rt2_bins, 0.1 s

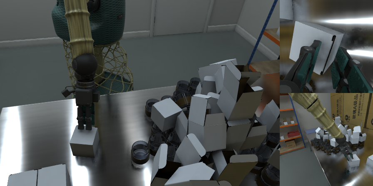R 570 -759 100, 18 -33 -93, -42 82 -38, 31. Camera 1022 -1154 768, -37 65 -66, 85 52 4

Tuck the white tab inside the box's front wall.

0 124 136 140 127 127 128 131
